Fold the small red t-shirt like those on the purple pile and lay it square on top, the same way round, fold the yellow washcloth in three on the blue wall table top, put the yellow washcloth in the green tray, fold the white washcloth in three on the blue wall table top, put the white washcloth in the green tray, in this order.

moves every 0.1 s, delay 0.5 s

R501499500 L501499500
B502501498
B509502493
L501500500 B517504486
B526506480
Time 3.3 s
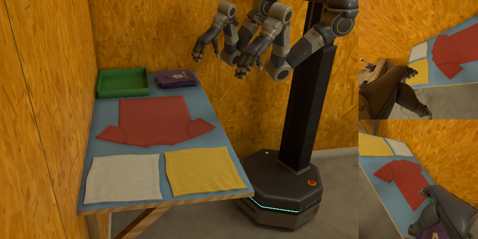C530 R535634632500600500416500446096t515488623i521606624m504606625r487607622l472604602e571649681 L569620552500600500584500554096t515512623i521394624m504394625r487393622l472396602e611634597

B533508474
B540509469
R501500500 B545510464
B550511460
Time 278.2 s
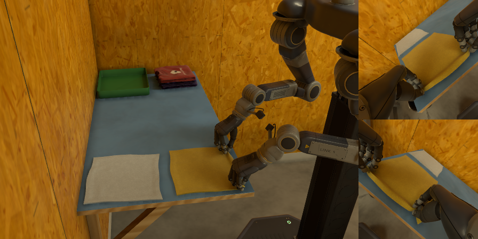C530 R546686515501599489405497468001t515536626i522552626m504552625r487548622l472549609e636648571 L554686468498599510600503498002t516461625i522445627m504444625r487452622l472450609e655646437

hold
hold
hold
hold
hold
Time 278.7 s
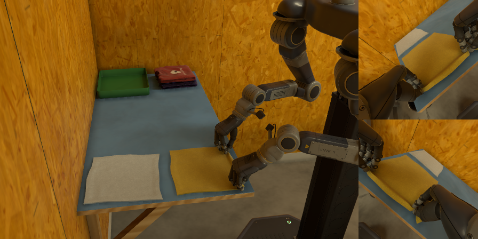C530 R547686515501599489405497468000t514540625i523552626m503552624r487548622l472549609e636648571 L554686468498599511600502498000t515459625i522445627m504445625r487453622l472450609e655646437

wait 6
R499499501501500498500 L500499499
R498494501 L499495499500500498500
R496490500501500498500t505534483 L497490499500500497500
R496487500501500497500r500499500 L496487499499500497500
R497487500 L497488500499500497500
R498490500500500498500 L498490500500500498500
R500494500 L500493500
hold
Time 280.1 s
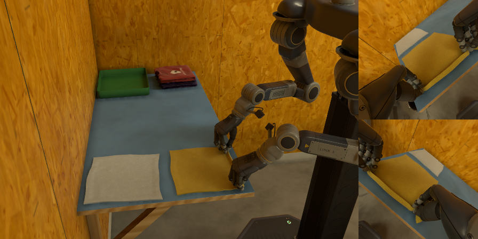C530 R546684515504599490405500468000t514541625i523552626m503552625r487548622l472549609e633649569 L553684467500599511600500498000t515459625i522445627m504446625r487453622l472450609e652648438

hold
hold
hold
L500500500
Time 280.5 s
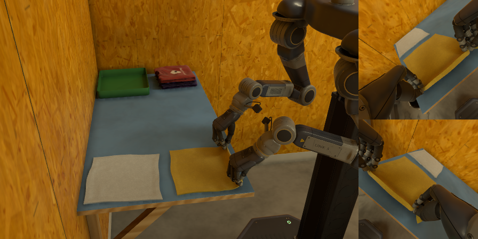C530 R545680515506599491405503468000t514541625i523552626m503552625r487547622l472549609e629651567 L552680467503599510600497498000t515459625i522445627m504446624r487453622l472450609e648650440

R499500500 L499501499
hold
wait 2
R496496500501500498500 L496496500500500497500
R492492499502500495500 L491492499500500494500
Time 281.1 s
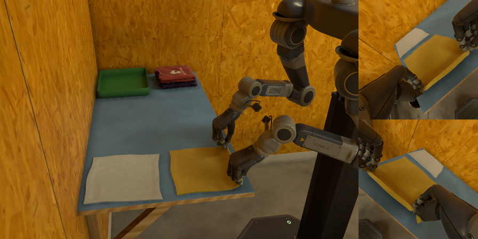C530 R545680514507599491405503468000t514541625i523552626m503552625r487547622l472549609e629652567 L552680467503599510600497498000t515459625i522445627m504446624r487453622l472450609e648650440

R488491498503500493500 L487491498500500492500
R486493498503500491500 L486492498499500491500
R485495498503500490500 L484494498499500490500
R483497498504500490500 L483497498500501489500
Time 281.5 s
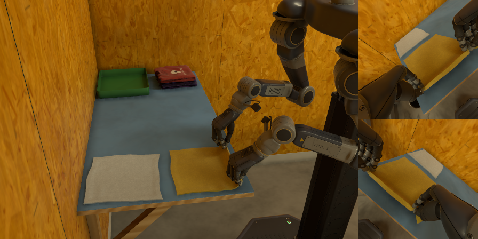C530 R544679514508599491405505468000t514541625i523552626m503552625r487547622l472549609e627652566 L551679467505599510600495498000t515459625i522445627m504446624r487453622l472450609e646651441

R482498498504500489500 L483499498500500489500
R482499497504500489500 L482499497499500489500
R483502497504500489500 L482501497499500488500
R483504498503500489500 L483504498500500488500
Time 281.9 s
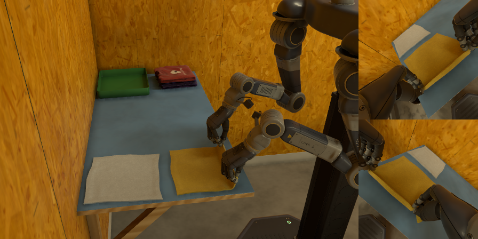C530 R539676514519598495406516469000t514541625i523552626m503552625r487547622l472549609e612657559 L546676466516598510599484498000t515459625i522445627m504446624r487453622l472450609e629657447

R484506498503500490500 L485507498500500489500
R486508498504500491500 L486508498499500490500
R488510498503500491500 L488509498499500491500
R489511498503500491500 L490511498499500491500
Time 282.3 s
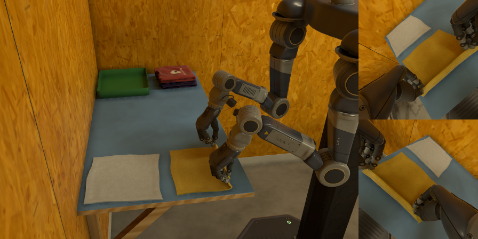C530 R531676512535594501411534470000t514541625i523552626m503552625r487547622l472549609e594657551 L538676465533594509594467498000t515459625i522445627m504446624r487453622l472450609e610657453

R492511499503500493500 L491512499500500492500
R494510500502500495500 L493510499500500494500
R497506500501500497500 L497505499
hold
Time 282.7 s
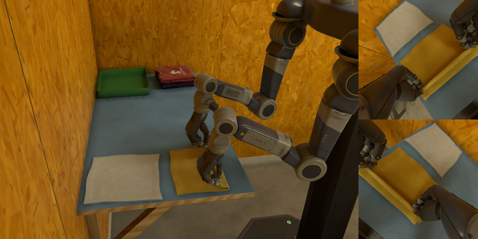C530 R524679511551586506418551473000t514541625i523552626m503552625r487547622l472549609e582655547 L531679464551586509586449498000t515459625i522445627m504446624r487453622l472450609e597655456

hold
R501499501498500502500 L501499500501500502500t504467483m501507497
R500499501497500504500t504523489i497487494m501497498r500504500l500504501 L500499500502500504500t503476489i498515493m501503498r500496500l500497500
R499499501496501504500t502504497i498501498m501505500r500512500l499511501 L500499499502499505500t501495497i499500499m500496500r500488500l499492500
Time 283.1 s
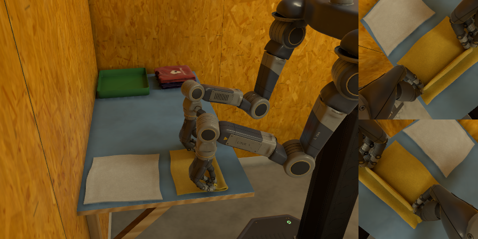C530 R521683511559581508423559475000t514541625i523552626m503552625r487547622l472549609e577653545 L528683464559580509581441498000t515459625i522445627m504446624r487453622l472450609e591653457

R499498501496501505500t501491500i499510500m501510501r499515500l500515500 L500499499503499506500t500509500i499490500m500491501r500485500l499486501
R500499501495501505500t502488500i499513500m500510501r500512500 L500499499503499506500t500512500i499489500m500491501l500489500
R500499500495501505500t501487501i499509499m500507500l501506499 L500499499503499506500t500513501i499493498r500494500l500493499
R500499500496501504500t500494500i500503499m500502500r501503500l501503500 L500499499503499506500t500506500i499499498m500498500l501496499
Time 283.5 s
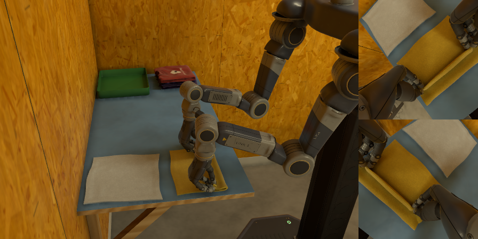C530 R521683511557582506422556473000t514541624i522552626m503552625r487547622l472550609e578653546 L528683464556582510583444497000t515459625i522445627m504446624r487452622l472450609e593654457

R500499500497501504500t500499500i500499500l500502500 L500499500502499504500t500501500i500502499l501498500
L500499500501500502500
R501499500499500501500
Ri500499500
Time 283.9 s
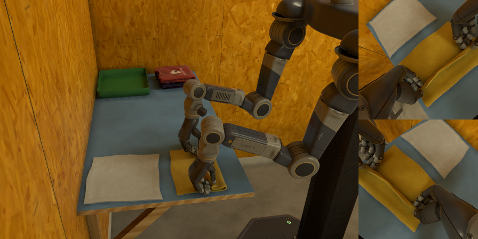C530 R520683511551586500417548471018t515531624i521565626m504563625r487563622l472564609e582655547 L527683464548586515588452496019t515469624i521435626m504436625r487438622l472436609e597655456

hold
hold
hold
hold
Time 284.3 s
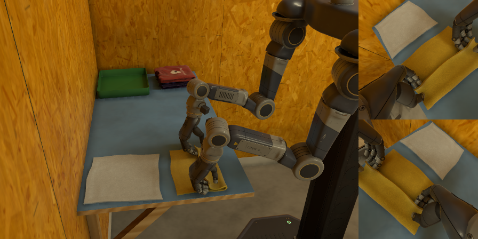C530 R520683511547588497415544470019t515530624i521564626m504563625r488564622l472566609e584655548 L527683463545588517589455496019t515470624i521437625m504436625r487437622l472434609e599655455

L502499501
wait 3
R501499500500500502500t500495500i500506500m500506500r500506500l500506500 L500500500500500503500t500506500i500494500m500495500r500494500l500494500
R500499500499500505500 L499500499499500505500
R499500500499500506500 L498499499499500506500r500495500
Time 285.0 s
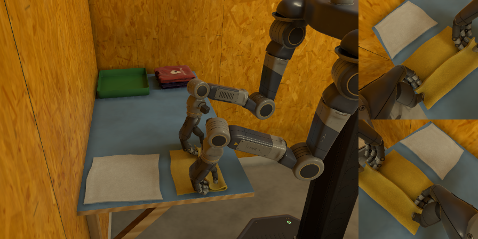C530 R520683511547588496415544470019t515530624i521563626m504563625r488564622l472566609e584655548 L527683464545588517589455496019t515470624i521437625m504436625r487437622l472434609e599655455

R497500500499500507500t500498500 L498499500499500508500
R495500500499500509500 L496500500499500509500m500499500
R495500500499500509500 L494500499499500509500
R494500499498500509500 L493500499499500509500
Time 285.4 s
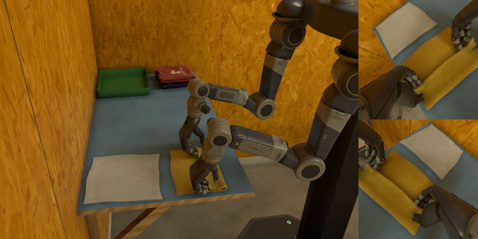C530 R520683511543590496413540470028t515526624i521568626m504569625r488569622l472571609e586656549 L527683463541590516591459496029t515475624i521432625m504432625r487431622l472429609e600656455

R492500499498500510500 L492500499499500510500
R490500500499500511500 L491501499498500510500
R488501501499500511500 L489501499498500511500
R486501501498500510500 L486501499499500511500
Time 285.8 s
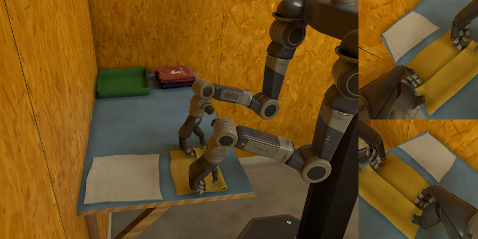C530 R517684511533594495410530469030t515525624i521569626m504569625r488570622l472572609e590657550 L524683463530594515595470496030t515476624i521431625m504431625r487430622l472429609e605657454

R484500500498500510500 L484500499499500510500
R482495500499500508500 L483496499499499508500
R481491501499500506500 L481491500499499506500
R480490501499500505500 L480490500499500504500
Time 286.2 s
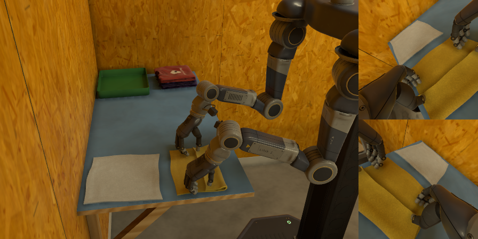C530 R512684510518598492406515469030t515524624i521569626m504569625r488570622l472572609e594657552 L519684462515598512599485497030t515476624i521431625m504431625r487430622l472429609e609657453

R481491500 L481491500499500503500
R482494500 L483494500500500502500
R485497500500500501500 L485496499
R492498500 L492498499
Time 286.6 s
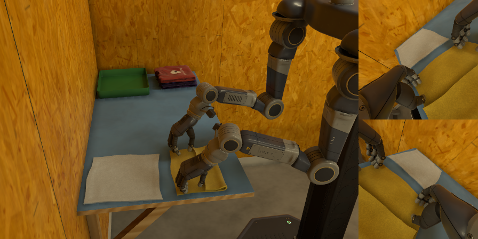C530 R503682510506599490405503468030t515524624i521569626m504569625r488570622l472572609e592657551 L510682462503599511600497498030t515476624i521431625m504431625r487430622l472429609e608657454

hold
L501499500
hold
R501500499 L501500500
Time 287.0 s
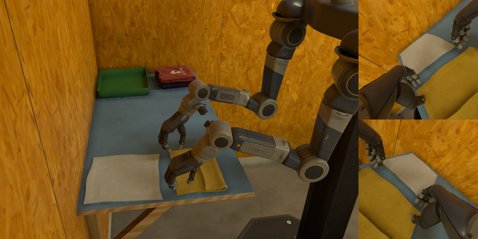C530 R495680510504599490405500468030t515524624i521569626m504569625r488570622l472572609e586656549 L502680462500599510600500497030t515476624i521431625m504431625r487430622l472429609e601656455

R501504499 L500504500
R501508499 L500508500500500501500
R502511500500500501500 L501511500
R502512500 L501512500500500501500
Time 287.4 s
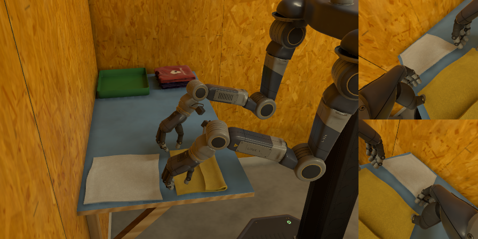C530 R494680511503599490405500468030t515524624i521569626m504569625r488570622l472572609e585656549 L501680462500599510600500497030t515476624i521431625m504431625r487430622l472429609e600656455

R502511499499500501500 L500511500
R501509499 L500509500500500501500
L501505500
Lt500499500
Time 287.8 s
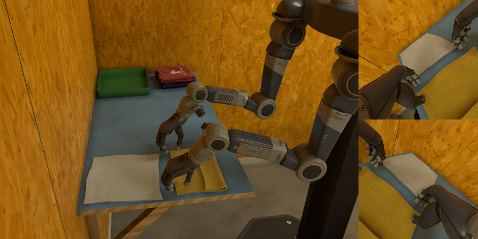C530 R494684510503599490405499468030t515524624i521569626m504569625r488570622l472572609e587656550 L501684462499599510600501497030t515476624i521431625m504431625r487430622l472429609e601656455

R500503500
hold
Rt500504501i500495500m500496500r500495500l500496500 Lt500496500i500503500m500504500r500505500l500504500
Ri500494500m500495500l500495500 Lt500495500i500504500m500505500l500505500
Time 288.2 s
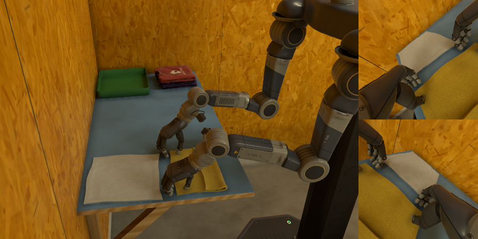C530 R494686510502599489405498468030t515524624i521569626m504569625r488570622l472572609e588656550 L501686462498599510600502497031t515476624i521431625m504431625r487430622l472429609e602656454

Rt500505500i500494500m500495500r500495500l500495500 Lm500505500r500506500l500505500
Rt500507500i500494500m500495500r500495500l500495500 Lt500495500i500504500m500505500r500506500l500505500
Rt500507499i500494500m500495500r500495500l500495500 Lt500495500i500504500m500505500r500506500l500506500
Rt500507500i500494500m500495500r500495500l501495500 Lt500494500i500504500m500505500r500506500l500506500
